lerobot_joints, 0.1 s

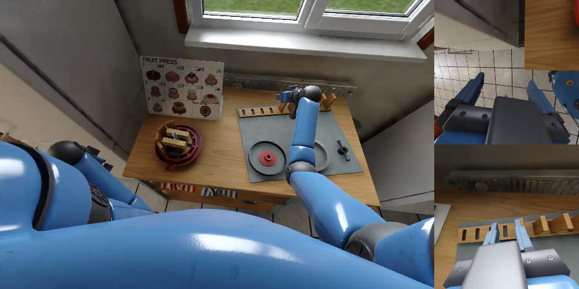R joints 8 31 75 18 -66 -25, 758 -247 143, 67 20 -72, 28 -96 0, 36. L joints 55 -3 137 0 -110 -70, 287 512 168, 23 33 -92, -21 -90 -38, 94. Torso joints 658. Base. Camera 94 8 785, 47 6 -88, 12 -99 0
{"right_j1.pos": 8.1, "right_j2.pos": 31.2, "right_j3.pos": 75.1, "right_j4.pos": 18.3, "right_j5.pos": -66.1, "right_j6.pos": -25.5, "right_grip.pos": 38, "left_j1.pos": 55.0, "left_j2.pos": -3.1, "left_j3.pos": 137.2, "left_j4.pos": -0.1, "left_j5.pos": -110.3, "left_j6.pos": -70.1, "left_grip.pos": 100, "t1.pos": 658.1, "forward.pos": 0.0, "left.pos": 0.0, "turn_left.pos": 0.0}

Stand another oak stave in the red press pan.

{"right_j1.pos": 9.6, "right_j2.pos": 33.2, "right_j3.pos": 70.7, "right_j4.pos": 17.2, "right_j5.pos": -63.3, "right_j6.pos": -24.2, "right_grip.pos": 38, "left_j1.pos": 55.1, "left_j2.pos": -3.1, "left_j3.pos": 137.2, "left_j4.pos": 0.0, "left_j5.pos": -110.3, "left_j6.pos": -70.1, "left_grip.pos": 100, "t1.pos": 658.0, "forward.pos": 0.0, "left.pos": 0.1, "turn_left.pos": 0.0}
